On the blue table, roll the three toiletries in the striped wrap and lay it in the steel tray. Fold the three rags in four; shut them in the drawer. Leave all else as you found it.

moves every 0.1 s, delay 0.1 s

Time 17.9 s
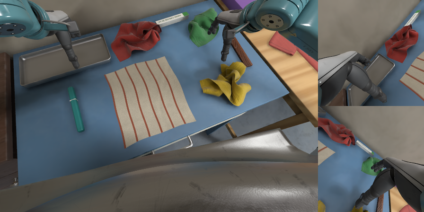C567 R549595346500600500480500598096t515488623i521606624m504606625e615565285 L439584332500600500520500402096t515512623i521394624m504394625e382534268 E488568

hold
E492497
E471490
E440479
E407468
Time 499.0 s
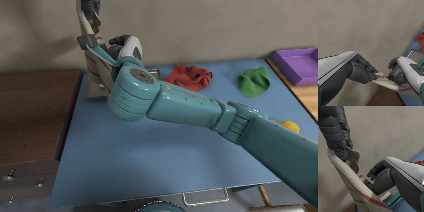C554 R467557339424531556559500581023t515528624i521567625m504566625e550581296 L467530328463592517502519402000t516459625i525451625m504455625e414493280 E494554

R498503501m500496500
R498504501t500504500i500496500m500495500
R498503501t500504500i500496500m500495500
R499502501t500504500i500496500m500495500
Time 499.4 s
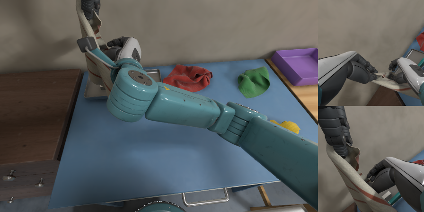C554 R466558339424531556559500581013t515533624i521562625m504560625e550581295 L467530328463592517502519402000t516459625i525451625m504455625e414493280 E494554

Rt500504500i500496500m500495500
Rt500504500i500496500m500495500
Rt500504500i500496500m500495500
Rt500504500i500495500m500495500
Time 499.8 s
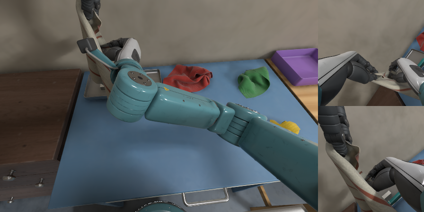C554 R466558340423531556559500581003t516538624i521557625m504554625e550581295 L467530328463592517502519402000t516459625i525451625m504455625e414493280 E494554

Rt500504500i500495500m500495500
Rt499505500i500495500m500495500
Rt499506500i500494500
Rt500507499i500493498
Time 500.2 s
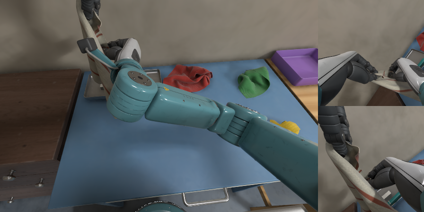C554 R466558340423531556559500581000t515540625i521553626m504549626e550581295 L467530328463592517502519402000t516459625i525451625m504455625e414493280 E494554

Rt500507497i499494498m500497498
Rt501514495i499491496m500494497
Rt502520492i498488495m501493496
Rt502522492i499488495
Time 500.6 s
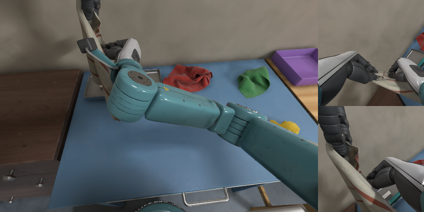C554 R466558340423531556559500581000t515538626i521550626m504547625e550581295 L467530328463592517502519402000t516459625i525451625m504455625e414493280 E494554

hold
Rm500494497
hold
hold
